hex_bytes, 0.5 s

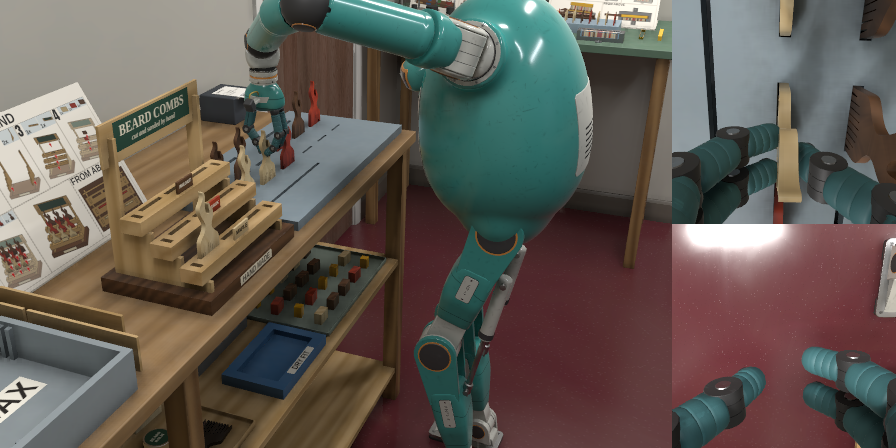R 470 1094 2164, -1 100 2, -38 2 -92, 21, tips 0 -20 146, 12 18 146, -12 18 146. L -157 627 1715, -1 100 0, -92 0 39, 3, tips 0 11 145, 12 -9 147, -12 -9 146. Base. Camera 1586, 0 43 90, 100 1 0

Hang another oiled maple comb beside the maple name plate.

800800800800800800D4E8008008008008008008008008008B174D67F7E78007FEFFF8007B07BA8008437DC80083C7D7800800800
